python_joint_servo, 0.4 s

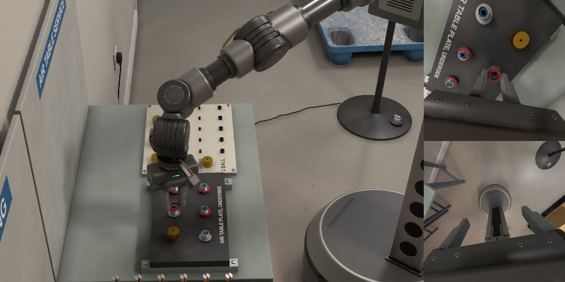R joints 122 10 -84 137 -73 29 -137, 309 -65 1236, 0 0 -100, 0 -100 0, 110. L joints 59 71 -123 19 -46 51 -149, 244 867 928, 0 0 -100, 52 85 0, 28. Torso joints 869. Camera -546 1775 2088, 47 -62 -63, -80 -60 1
right.servo_j([2.131, 0.174, -1.469, 2.387, -1.269, 0.509, -2.390])
right.gripper.move(0.110)
left.servo_j([1.036, 1.238, -2.143, 0.327, -0.810, 0.881, -2.603])
left.gripper.move(0.028)
torso.move(0.869)

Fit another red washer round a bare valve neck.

left.servo_j([1.012, 1.235, -2.130, 0.329, -0.787, 0.880, -2.582])
left.gripper.move(0.025)
